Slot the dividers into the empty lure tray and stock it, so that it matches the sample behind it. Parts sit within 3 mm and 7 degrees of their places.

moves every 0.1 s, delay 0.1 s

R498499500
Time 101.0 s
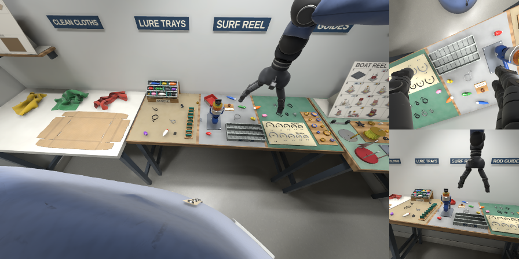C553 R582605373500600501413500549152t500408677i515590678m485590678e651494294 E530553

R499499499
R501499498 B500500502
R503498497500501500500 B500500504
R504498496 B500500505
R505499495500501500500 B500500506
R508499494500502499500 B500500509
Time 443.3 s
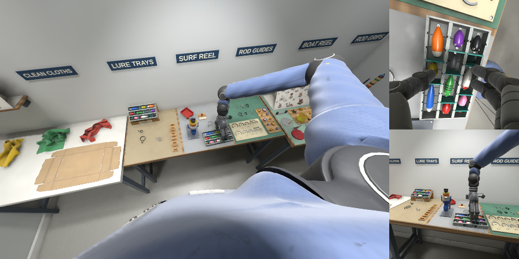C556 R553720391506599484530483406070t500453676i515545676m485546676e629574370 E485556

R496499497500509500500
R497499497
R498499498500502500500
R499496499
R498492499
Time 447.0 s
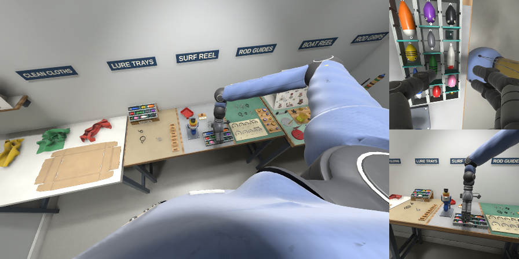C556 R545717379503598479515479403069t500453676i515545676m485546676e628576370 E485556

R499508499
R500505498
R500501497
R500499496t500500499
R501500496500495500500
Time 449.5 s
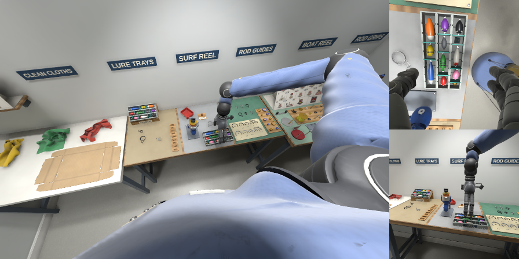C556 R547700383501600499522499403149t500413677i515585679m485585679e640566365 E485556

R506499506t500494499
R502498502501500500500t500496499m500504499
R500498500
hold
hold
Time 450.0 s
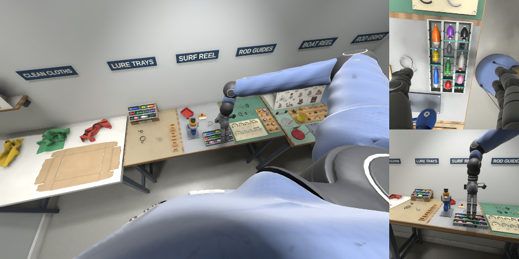C556 R549700385500600501522501403152t500407677i515590678m485591678e642566363 E485556

Rt500501500
hold
hold
hold
hold
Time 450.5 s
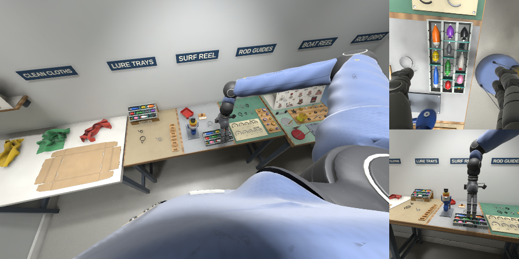C556 R549700384500600501522501403152t500408677i515590678m485591678e642566363 E485556

hold
hold
hold
hold
hold
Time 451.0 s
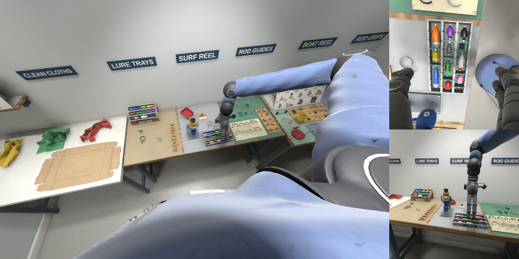C556 R549700384500600501522501403152t500408677i515590678m485591678e642566363 E485556

done
